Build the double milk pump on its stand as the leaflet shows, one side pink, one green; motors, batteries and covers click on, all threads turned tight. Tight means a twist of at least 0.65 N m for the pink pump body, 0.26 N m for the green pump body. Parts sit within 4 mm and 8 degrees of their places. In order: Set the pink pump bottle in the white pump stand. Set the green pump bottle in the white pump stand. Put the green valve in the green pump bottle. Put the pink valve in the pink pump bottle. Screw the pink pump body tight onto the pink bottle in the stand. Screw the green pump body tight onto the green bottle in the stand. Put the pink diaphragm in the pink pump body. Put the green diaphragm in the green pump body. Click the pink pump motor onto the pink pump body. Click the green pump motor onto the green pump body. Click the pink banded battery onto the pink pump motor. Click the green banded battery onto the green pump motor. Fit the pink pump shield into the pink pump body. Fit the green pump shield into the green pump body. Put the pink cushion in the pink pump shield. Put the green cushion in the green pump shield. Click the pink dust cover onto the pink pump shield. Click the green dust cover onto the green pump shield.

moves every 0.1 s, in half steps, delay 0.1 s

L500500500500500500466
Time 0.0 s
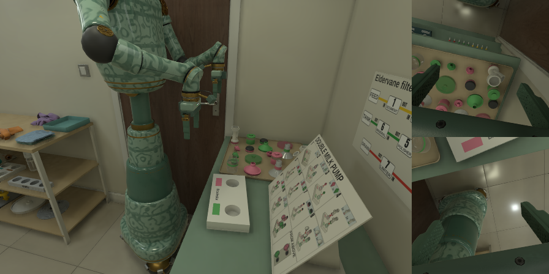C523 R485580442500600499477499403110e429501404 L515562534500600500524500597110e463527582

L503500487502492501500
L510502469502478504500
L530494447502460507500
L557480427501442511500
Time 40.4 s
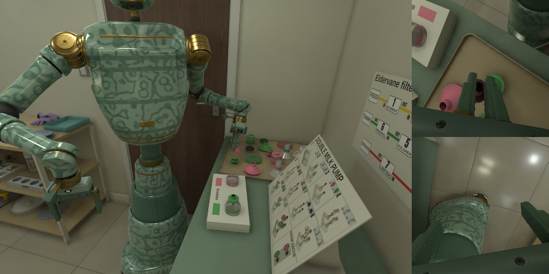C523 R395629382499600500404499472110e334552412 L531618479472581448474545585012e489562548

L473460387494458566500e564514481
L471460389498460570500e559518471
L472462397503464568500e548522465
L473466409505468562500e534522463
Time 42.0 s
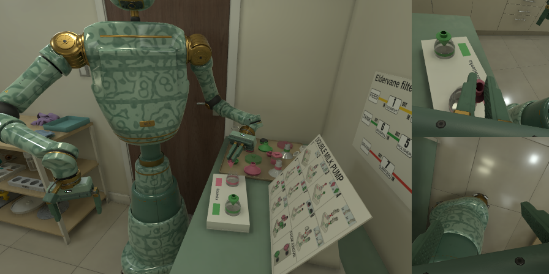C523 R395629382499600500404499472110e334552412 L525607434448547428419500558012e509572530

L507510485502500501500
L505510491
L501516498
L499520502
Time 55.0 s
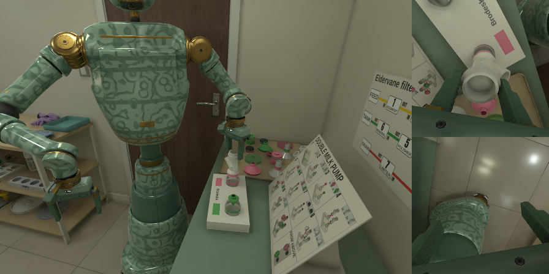C523 R395629382499600500404499472110e334552412 L528600431504600500440503580051e541565500

R502498501501500498470 L500498500
R513496500504504493500 L500490500
R530492499506510484500 L500476500
R561498502513520469500 L502458501500492500500
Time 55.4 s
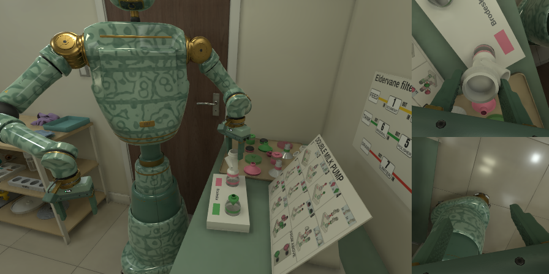C523 R397628381503600502403503474080e334552412 L528598431504600500440503580051e543563499

R590504503519526456500 L502446501500478500500
R608502503522530450500 L500448497501446498500
R617496505526532448500 L498454490503416500500e547440466
R620486507530532447500 L495460485502400501500e537446463
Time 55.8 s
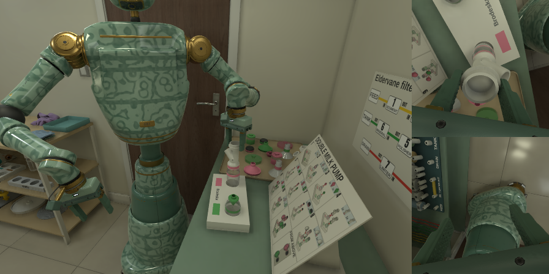C523 R417628382535593512407536496080e340558413 L528588430505600501420503560051e554550493

R618478509534532448500 L493464481500396500500e529450459
R619470512539534452500 L490466475501396498500e524454457
R619462515543536455500 L486468473501396498500e515460455
R618456516549536458500 L485472469500396497500e509466455
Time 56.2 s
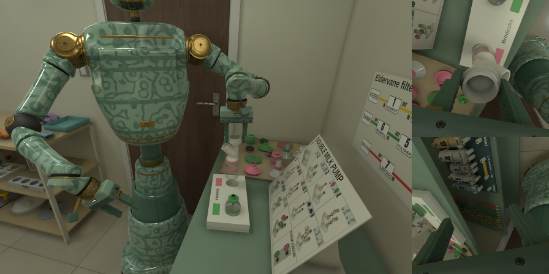C523 R442623384569569521428563530080e352566416 L526580426502600505401502488051e559541484

R616450515555538460500 L483476467500396497500e506470456
R615444516560540464500 L482478466500394497500e504474456
R612442517566542469500 L482478466501394496500e501476456
R610442515569546475500 L480480465500396494500
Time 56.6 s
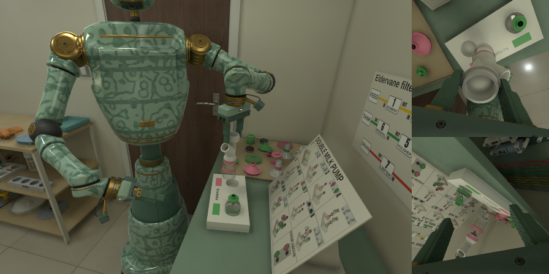C523 R467613387590538520460557572080e365573421 L522575418500600506438504421051e560535475

R607446513571548479500 L480482465498396496500
R600454509568546485500 L480482465498396496500
R590466508562542492500 L481482463500396494500
R571484506543530499500 L480486462500394494500e490478460
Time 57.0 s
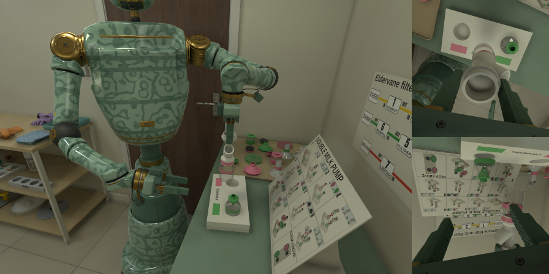C523 R489603389598520502495515599080e377575425 L518572411499600505511505401051e559528466

R550500503520516504500 L478488461498394493500e488482461
R526504501507506504500 L478488461498396493500e488478461
L480488462497396495500e487476463
L480490462498396496500e486476464
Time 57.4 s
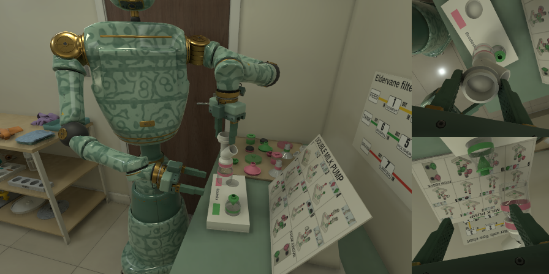C523 R498602390597522494506500600080e381574423 L514569402500600504578502437051e556524457

L481492463498396496500e484474463
L483496462497396495500e484478466
L483502462495396496500e483484470
L483510464497398497500e482488472
